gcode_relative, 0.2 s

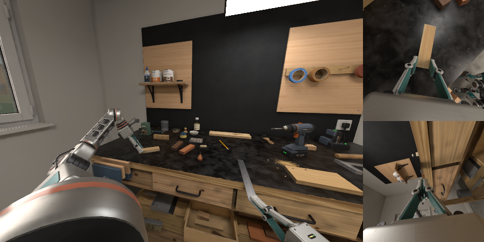R 610 278 1, 24 97 0, 0 0 -100, 0. L 315 869 28, 47 -7 -88, -15 -99 0, 37. Camera 203 82 371, 46 86 -20, 88 -47 0

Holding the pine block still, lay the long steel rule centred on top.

T2 G91 G1 X0.9 Y-1.0 Z11.8 A0.0 B0.0 C0.0 S0.4
